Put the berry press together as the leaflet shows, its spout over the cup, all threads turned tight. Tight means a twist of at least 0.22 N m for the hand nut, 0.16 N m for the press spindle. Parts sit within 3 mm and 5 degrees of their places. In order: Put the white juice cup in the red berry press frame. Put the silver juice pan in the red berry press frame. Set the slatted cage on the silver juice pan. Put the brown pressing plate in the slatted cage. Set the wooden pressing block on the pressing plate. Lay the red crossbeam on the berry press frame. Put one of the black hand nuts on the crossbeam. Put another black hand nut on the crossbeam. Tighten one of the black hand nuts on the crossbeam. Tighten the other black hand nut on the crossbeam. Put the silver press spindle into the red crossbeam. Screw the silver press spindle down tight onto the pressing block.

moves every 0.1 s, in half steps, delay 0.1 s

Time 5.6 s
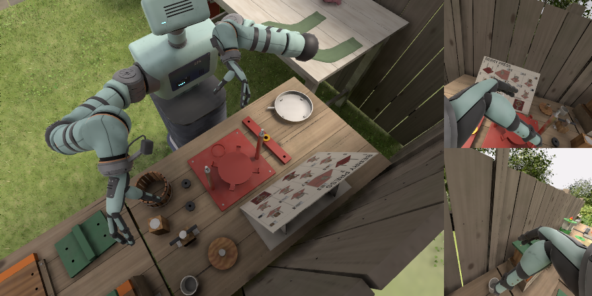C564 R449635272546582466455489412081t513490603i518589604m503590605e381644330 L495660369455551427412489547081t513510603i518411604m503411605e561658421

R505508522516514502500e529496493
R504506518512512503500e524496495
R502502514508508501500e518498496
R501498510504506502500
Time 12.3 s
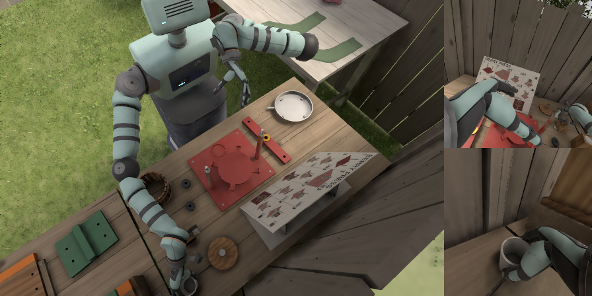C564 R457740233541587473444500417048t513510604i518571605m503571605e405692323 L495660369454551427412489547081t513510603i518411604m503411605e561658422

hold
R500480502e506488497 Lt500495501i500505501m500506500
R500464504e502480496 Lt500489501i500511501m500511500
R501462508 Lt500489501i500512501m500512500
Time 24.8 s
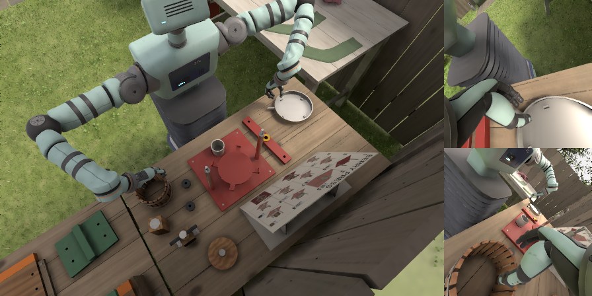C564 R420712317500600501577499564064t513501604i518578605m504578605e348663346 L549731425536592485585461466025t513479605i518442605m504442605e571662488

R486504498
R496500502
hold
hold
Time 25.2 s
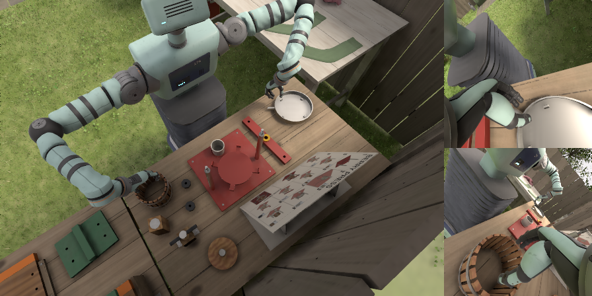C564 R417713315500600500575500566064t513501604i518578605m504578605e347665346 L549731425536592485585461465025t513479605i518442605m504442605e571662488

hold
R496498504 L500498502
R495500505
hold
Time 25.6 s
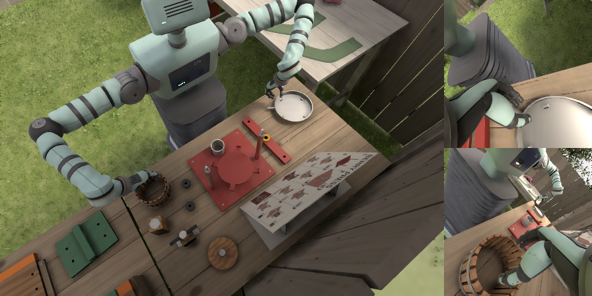C564 R417713316500600500575500566064t513501604i518578605m504578605e347664346 L549731425536592485585461465025t513479605i518442605m504442605e571662488

hold
hold
L498516502
L498534502
L500540502
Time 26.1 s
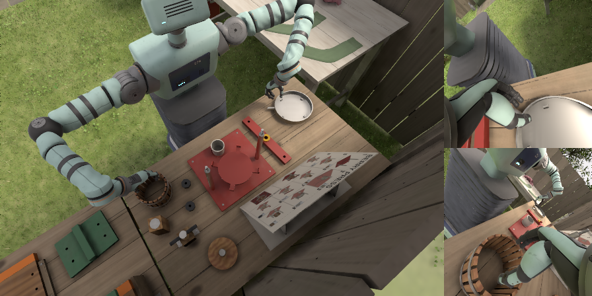C564 R417713316500600500575500566064t513501604i518578605m504578605e347664346 L549732425536592485585461466025t513479605i518442605m504442605e571663488

L500536502
L498530502
L498522502
L498510502
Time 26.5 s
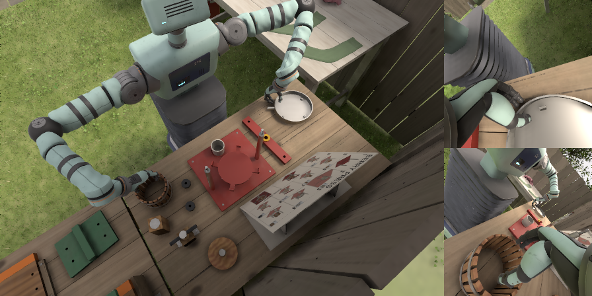C564 R417713316500600500575500566064t513501604i518578605m504578605e347664346 L549741425536592485585461465025t513479605i518442605m504442605e572668486

L498502502
hold
Lt500496500i500502500m500503500
L500500502t500494500i500504500m500505500
Lt500494500i500504500m500505500
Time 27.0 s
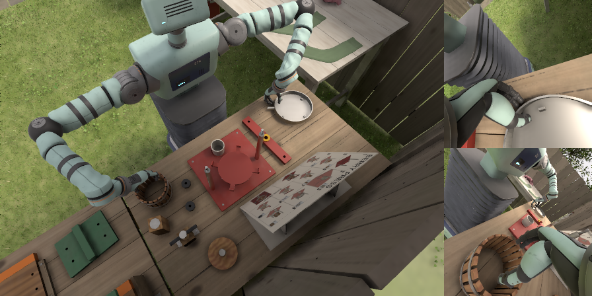C564 R417713316500600500575500566064t513501604i518578605m504578605e347664346 L549743425536592485585461465023t513479605i518443605m504442605e572669486

Lt500495500i500504500m500505500
Lt500495500i500504500m500505500
Lt500495500i500504500m500505500
Lt500495500i500504500m500505500
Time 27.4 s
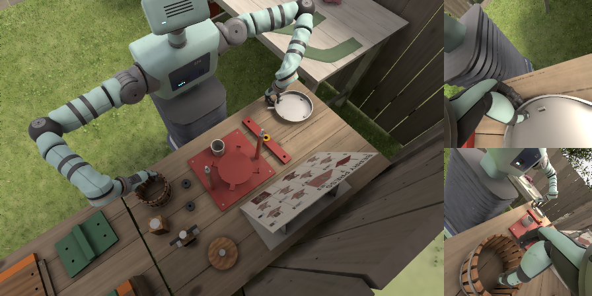C564 R417713316500600500575500566064t513501604i518578605m504578605e347664346 L549743425536592485585461465011t513472605i518448605m504449605e572669486

Lt500495500i500504500m500505500
Lt500494500i500505500m500505500
Lt500498500i500505500m500505500
Lt500497499i500501500m500501500
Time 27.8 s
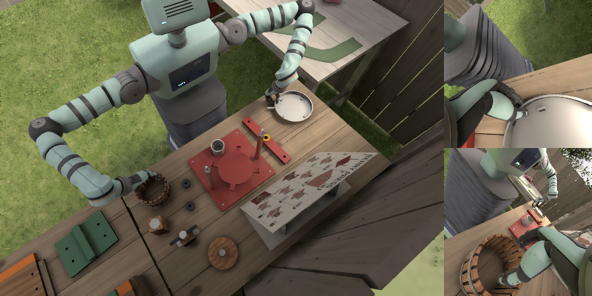C564 R417713316500600500575500566064t513501604i518578605m504578605e347664346 L549743425536592485585461466001t513467606i518453606m503454606e572669486

Lt502481492i499510495m500506496
Lt504467482i498519490m501510493
Lt506460473i498525485m501514491
Lt506462474m501515491
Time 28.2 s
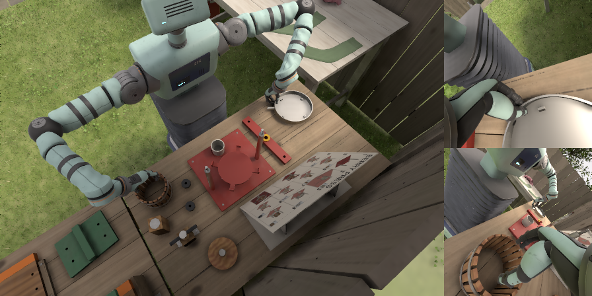C564 R417713316500600500575500566064t513501604i518578605m504578605e347664346 L549743425536592485585461465000t513465604i518455605m504454605e572669486

hold
L500500502
Lt506464475
hold
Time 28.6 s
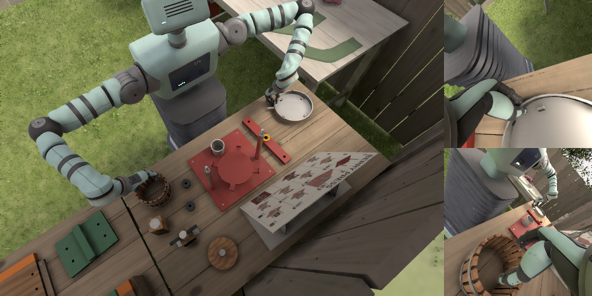C564 R417713316500600500575500566064t513501604i518578605m504578605e347664346 L549743425535592486586462465000t513464604i518455605m503454605e572669486

L500502502
hold
L500502502
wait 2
L500492502
L500480502
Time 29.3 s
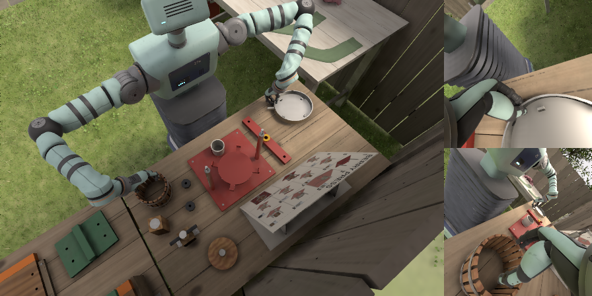C564 R417713316500600500575500566064t513501604i518578605m504578605e347664346 L549743425535592486586462465000t513465604i518455605m503455605e572669486

L500468502
L498460502
L496462500
L494468497500502498500
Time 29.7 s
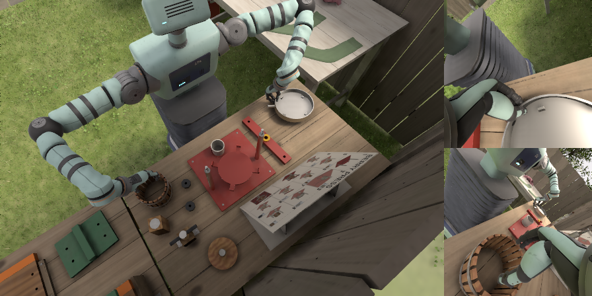C564 R417713316500600500575500566064t513501604i518578605m504578605e347664346 L549737425535592486586462465000t513464604i518455605m503454605e571665487

L490470487500508498500
L486466480500512498500
L479458472500516498500
L472454467500522498500
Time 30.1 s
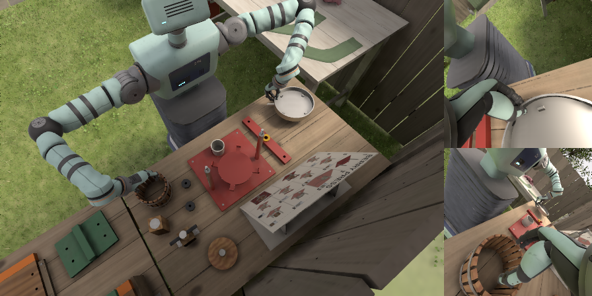C564 R417713316500600500575500566064t513501604i518578605m504578605e347664346 L547732422534593484584462461000t513464604i518455605m503454605e572665484

L467452462498524498500
L463452460498524498500
L455456461500524500500
L446462466500526500500
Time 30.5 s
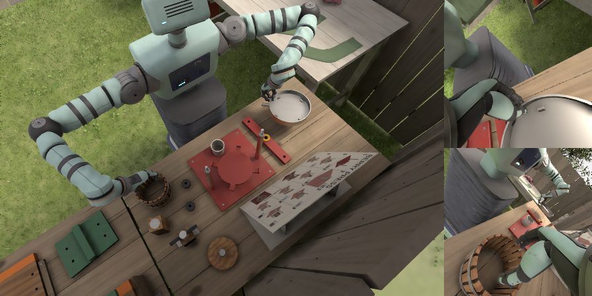C564 R417713316500600500575500566064t513501604i518578605m504578605e347664346 L540722414531593479576462447000t513464604i518455605m503454605e575666472

L438470471498526498500
L432476474498524498500
L429480478500522500500
R498496504 L427484482500520500500
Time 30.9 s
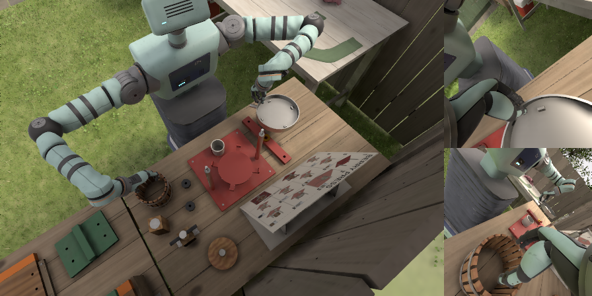C564 R417713316500600500575500566064t513501604i518578605m504578605e347664346 L527716406526593474564463433000t513464604i518455605m503454605e575667455

L426488485498520500500
L426492487498520500500t505464476m501516490
L426494487498520500500
L427494480498520500500
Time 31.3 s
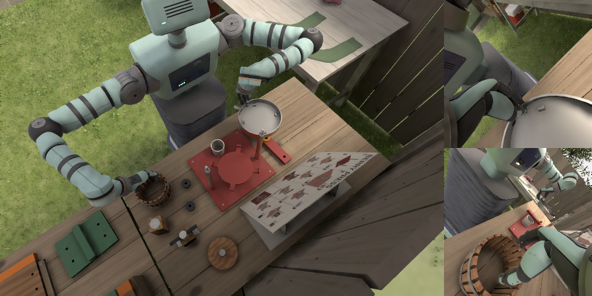C564 R417713316500600500575500566064t513501604i518578605m504578605e347664346 L510714402521593471553464423000t513464604i518455605m503454605e570667435

L432496472498520500500
L437498463498520500500
L447500456498520500500
L456500447498520500500
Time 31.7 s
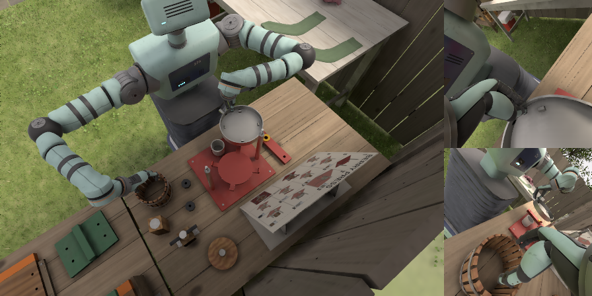C564 R417713315500600500575500566064t513501604i518578605m504578605e347664346 L495714395516594469541465416000t513464604i518455605m504454605e560667417

L465500440498520500500
L474502437496518502500
R498496504 L485502439496516502500
L492502447496512500500
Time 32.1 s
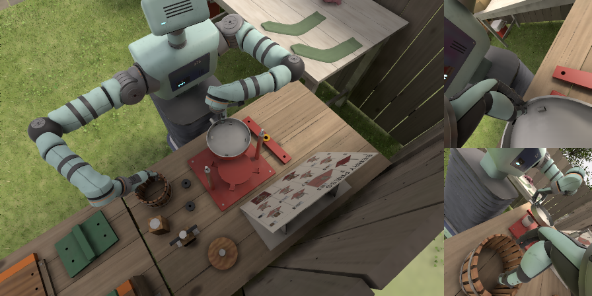C564 R417713315500600500575500566064t513501604i518578605m504578605e347664346 L485716380510594468526466410000t513464604i518455605m504454605e547669404

L497500456496508498500
L500498468496506500500
L502498484496504500500
hold
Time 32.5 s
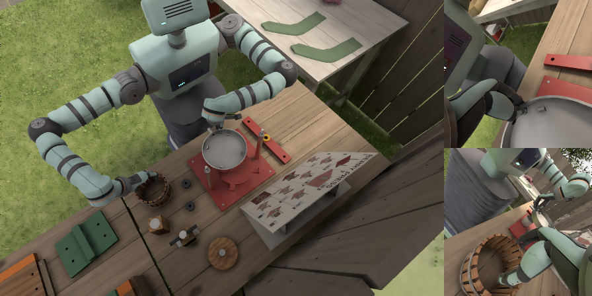C564 R417713315500600500575500566064t513501604i518578605m504578605e347664346 L484717371508594467521466408000t513464604i518455605m504454605e543670401

hold
L502494504
hold
L500494502496500498500
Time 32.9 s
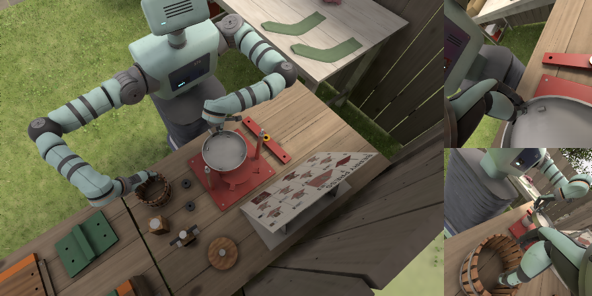C564 R417713315500600500575500566064t513501604i518578605m504578605e347664346 L484717371508594467520466408000t513464604i518455605m504454605e544670401

L504494498
L509494491496498500500
L518496480
L525496469496498502500
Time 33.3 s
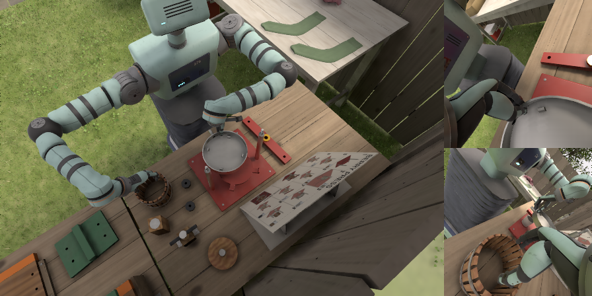C564 R417713315500600500575500566064t513501604i518578605m504578605e347664346 L485717369508594466521465409000t513464604i518455605m504454605e544670401

L528496464496496502500
L528494464496496502500
L525494469
L518496478496498500500
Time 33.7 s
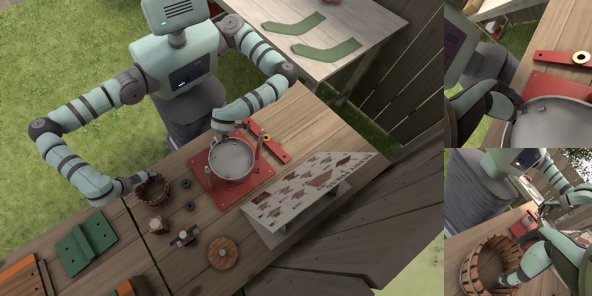C564 R417713315500600500575500566064t513501604i518578605m504578605e347664346 L491717361507594466524466409000t513464604i518455605m504454605e544671402

L511502489t505464477i498523486m500517489
L504508498
L500506502
L500500502
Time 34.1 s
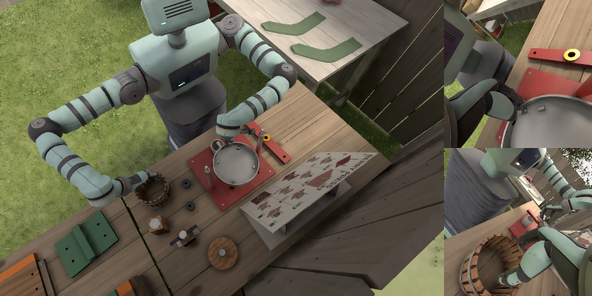C564 R417713315500600500575500566064t513501604i518578605m504578605e347664346 L494719357507594466525465410000t513464604i518455605m504454605e544673402

hold
hold
hold
hold
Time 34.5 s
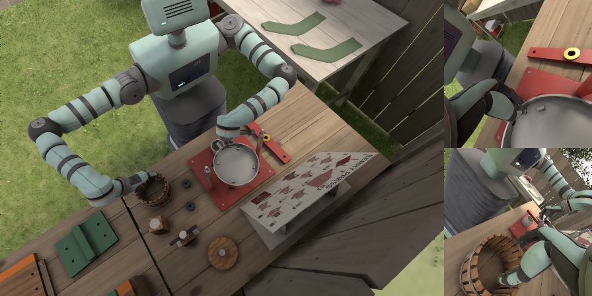C564 R417713315500600500575500566064t513501604i518578605m504578605e347664346 L494720357507594466525465410000t513465604i518455605m504454605e544673402

L500494504
hold
L500494504
hold
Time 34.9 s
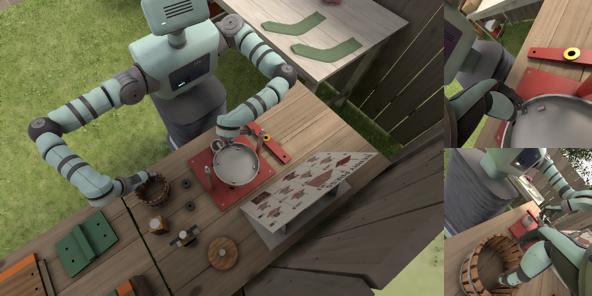C564 R417713315500600500575500566064t513501604i518578605m504578605e347664346 L494720357507594466525465410000t513465604i518455605m504454605e544673402

L500494504
hold
L500494504498500498500
L500496504498502496500
L500498504497504494500
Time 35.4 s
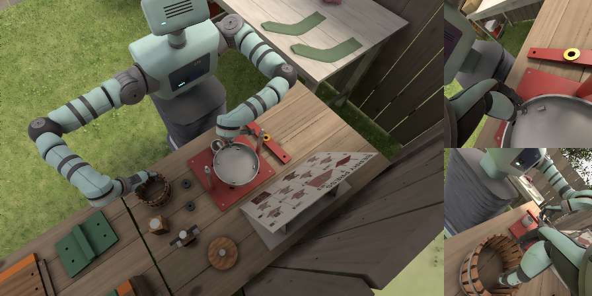C564 R417713315500600500575500566064t513501604i518578605m504578605e347664346 L494720357507594466524465409000t513465604i518455605m504454605e544673402

L498502504497504494500
L498506504
L500510504498502498500
L500510504
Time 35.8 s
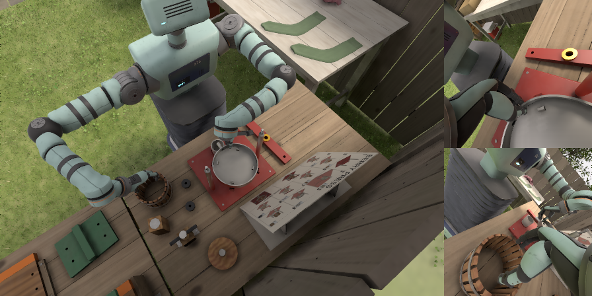C564 R417713315500600500575500566064t513501604i518578605m504578605e347664346 L494722357509593466521464409000t513465604i518455605m504454605e543673401

L500510504
L500508502
hold
hold
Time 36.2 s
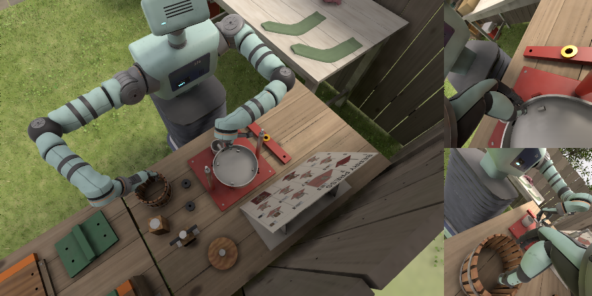C564 R417713315500600500575500566064t513501604i518578605m504578605e347664346 L494725357509593466521465409000t513465604i518455604m504455605e543676401

hold
hold
Re497540494
Re495570493
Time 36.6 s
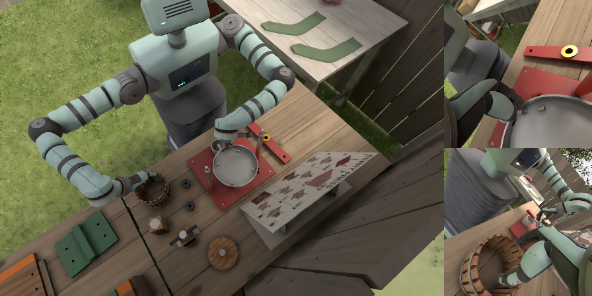C564 R417713316500600500575500566064t513501604i518578605m504578605e347667346 L494725357509593466521464409000t513465604i518455604m504454605e543676401

Re501580492
Re507578491
Re511572493
hold
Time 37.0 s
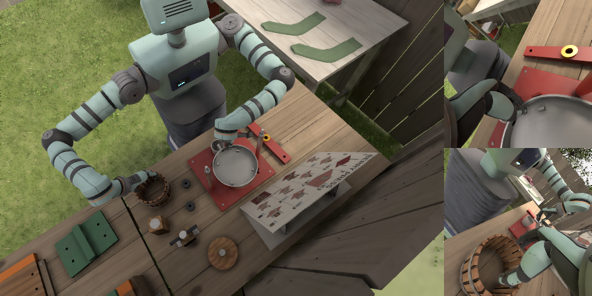C564 R416713316500600500576500565064t513501604i518578605m504578605e347683345 L494725357509593466521465409000t513465604i518456604m504455605e543676401

hold
hold
R500520504 L500496504t504470483i499519489m501514491
R500546504 L500496504500500500500t501488495i499508497m500506497
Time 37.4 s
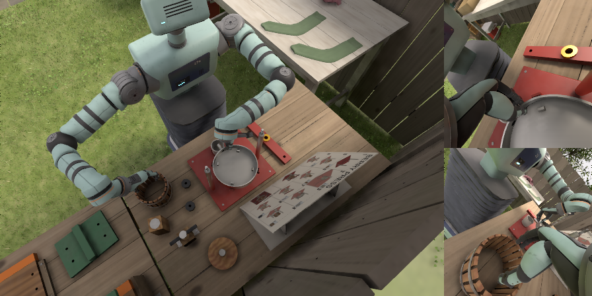C564 R417714316500600500576500566064t513501604i518578605m504578605e348684345 L494725357509593466521464409000t513465604i518456604m504455605e543676401

R500556504e507550505 Lt500501500i500499500m500499500
R500554504e509550505
R500542504 L500494502t500501500i501498500m500497500
R500530502t500498500i500502500m500502500 Lt500501500i500498500m500497500
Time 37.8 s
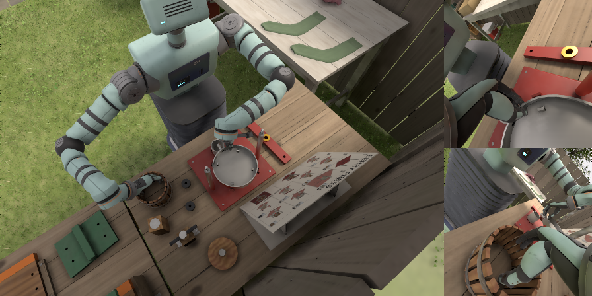C564 R417726316500600500575500566064t513501604i518578605m504578605e348693346 L494724357509594466521465409001t513467604i517454605m503454605e543676401

R500514502t500492500i500508500m500508500 L500494502t500506500i500495500m500495500
Rt500489499i500509500m500512500 L500490504t500510500i500491500m500492500
Ri500508499 L500470504t500508500
Rm500506499 L500452504500498500500t500502500i500498500m500499500
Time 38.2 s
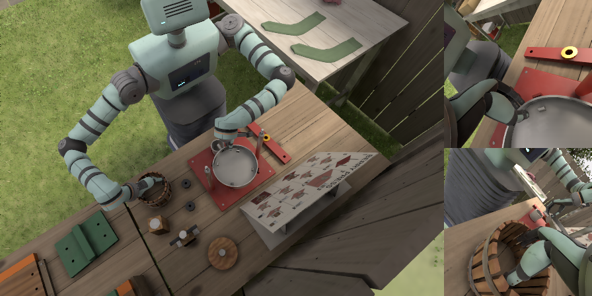C564 R417730316500600500575500566080t513494604i518587605m503586606e349696347 L494723357509594466521465409014t512474604i518447605m503447605e543675401

Rt500495498m500506498 L503450506502494500500t500505500i500496500m500496500
Rt500494498 L507458509502486500500t500510500i500491500m500491500
Rt500493498m500507499 L510462517504476500500t500515500i500485500m500485500
Rt501491498m500507499 L512464521506470501500t500517500i500484500m500483500
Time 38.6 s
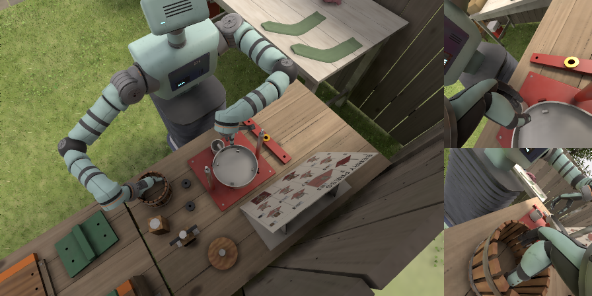C564 R417730316500600500575500566081t512494604i518589604m504587606e349696347 L495713359512594468528466410029t512481605i518439605m503440605e543667402

Rt501491497 L515466522506466501500
Rt501490496m499507498 L517470522506464501500i500494500
Rt501489496m499508498 L518474520506464501500
L518480520506466503500
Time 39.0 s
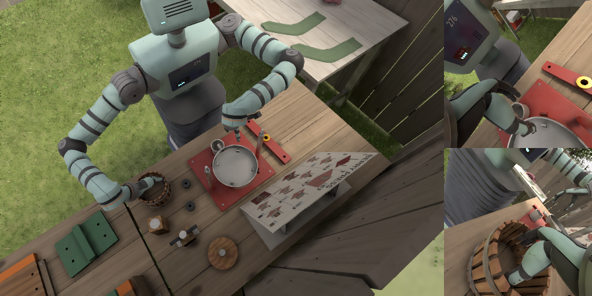C564 R417730316500600500575500566081t512494604i518589604m504587606e349696347 L498706363519595476551470419057t512495605i518426605m503426605e547660406

Rt500488495m499509497 L518484520506466503500
Rt501487495m499510497 L518488518506464503500
Rt503487495 L520492516506464503500
Rt504486494m499511496 L520494518506466503500
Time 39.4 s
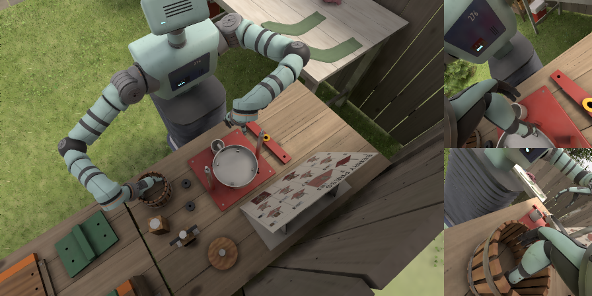C564 R417730316500600500575500566081t512493604i518589604m504586606e349696347 L502704367522597486571475435058t512496605i518425605m503425605e552658411

Rt503485494m499512496 L520496518504466504500
Rm499513496 L522500516505464505500
Rt502484493m499514496 L522502516505464505500
R500496504t502483493m499515496 L524502513505466505500
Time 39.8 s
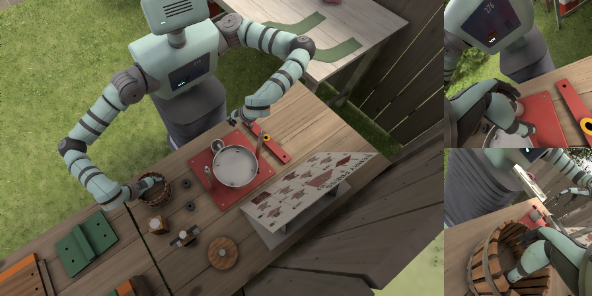C564 R417730316500600500575500566081t513494604i518589604m504586606e349696347 L507704370521598496587480456058t512496605i518425605m503425605e558658417

Rt502482492 L524506513505466505500
Rt502481492m499516495 L524508513503464506500
Rt502481491 L527510511503464506500
Rt502480491m499516495 L529514509503466506500
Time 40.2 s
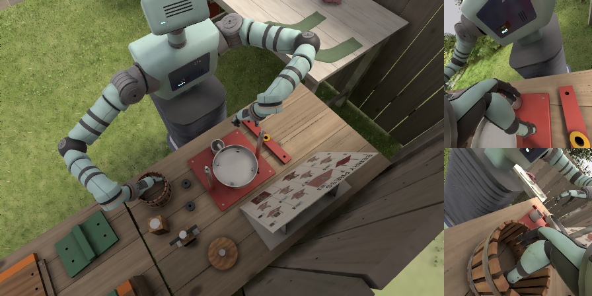C564 R417730316500600500575500566081t513494604i518589604m504587606e349696347 L512706373516599504597485481058t512496605i518425605m503425605e564660425

Rt502479490m499517494 L529518507503466506500
L531522504501464506500
Rt502478489m499518494 L532526502501464506500
Rt502477489 L534526502501466506500
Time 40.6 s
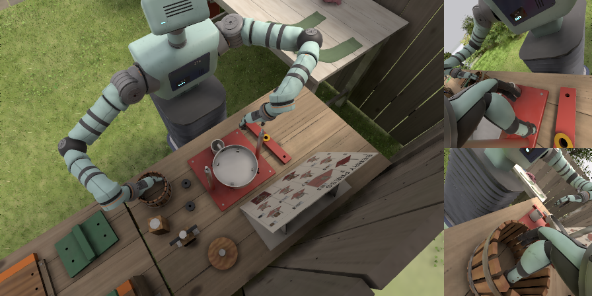C564 R417730316500600500575500566081t513493604i518589604m504586606e349696347 L519712373509599510599490511058t512496605i518425605m503425605e569664435

Rm499519494 L536530500501466506500
Rm499520493 L538532500499466506500
L540536497499464506500
L540538495499464506500
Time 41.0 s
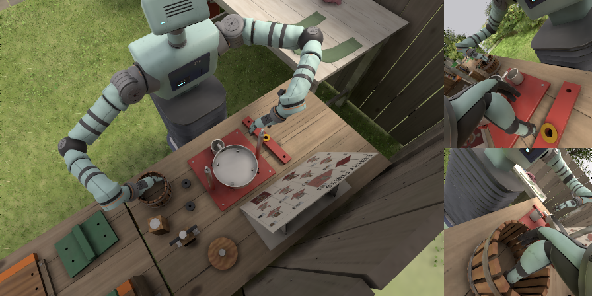C564 R417730316500600500575500566081t512493604i518589604m504587606e349696347 L526718373502599512594494533058t512496605i518425605m503425605e572668441

Rt503478489m498520492 L541540493499466506500
Rt503478490m498521492 L541542493497466506500
L534536494496472504500
L526526497498480502500
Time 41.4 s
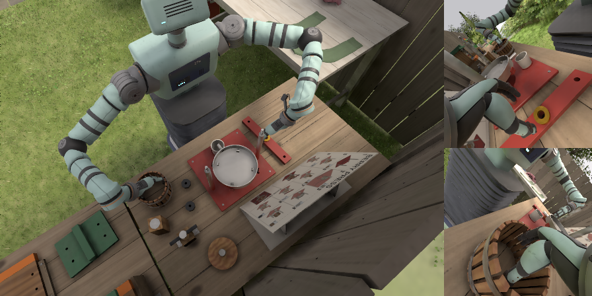C564 R417730316500600500575500566081t513494605i518589604m503588606e349697347 L536729371493599510581499558058t512496605i518425605m503425605e574674448

Rt503478490m498521492 L514512500
Rt504478490 L502500502498496500500
Rm499521491
Rt504479490m499522491 L500498502
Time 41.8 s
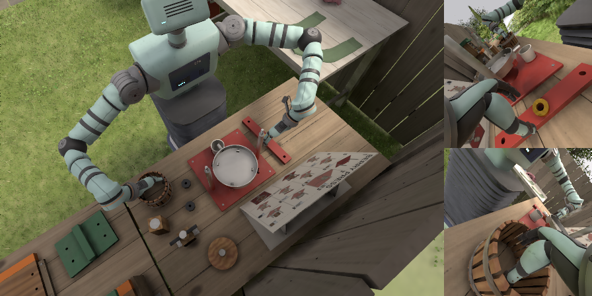C564 R417730316500600500575500566081t513494605i518589604m503588606e349696347 L537731370492599509578500562058t512496605i518425605m503425605e574675449

Rt503479491
hold
Rt503479491
Rm498521491
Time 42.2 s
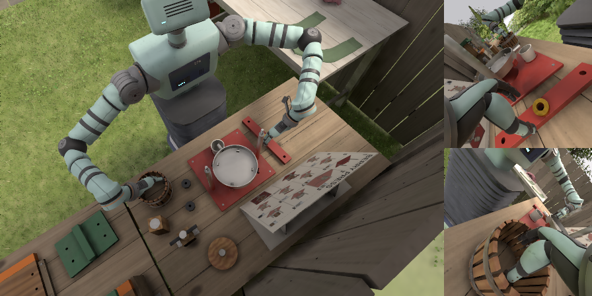C564 R417730316500600500575500566081t514496605i518589604m504590605e349696347 L538731370492599509578500562058t512496605i518425605m503425605e574675449

hold
Rt502479491
hold
Rt502479491
Rt503479491m498520492
R498490502t503480491
R498474502
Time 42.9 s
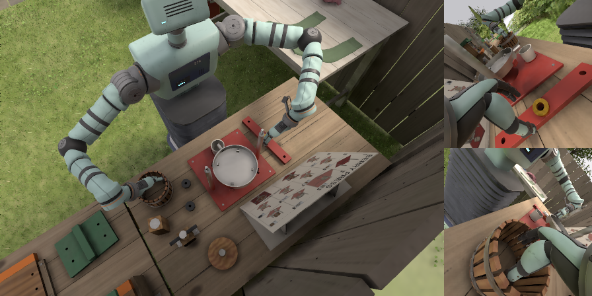C564 R417730316500600500575500566081t514496605i518589604m503591605e349696347 L538731370492599509578500562058t512496605i518425605m503425605e574675449

R500464504
R505464507m498518492
R512462513500502500500t502480492
R522452520500506500500t502481492m499518493
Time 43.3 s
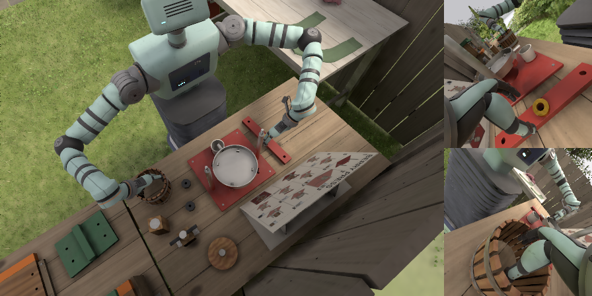C564 R417723316500600500576500565080t514497605i518589604m503591605e348692346 L538731370492599509578500562058t512496605i518425605m503425605e574675449

R534438528500508500500m499518493
R543426537500508498500t502482492m499517493
R553422544500510498500e518466478
R564428547502510500500t501482493m499516494e532470468
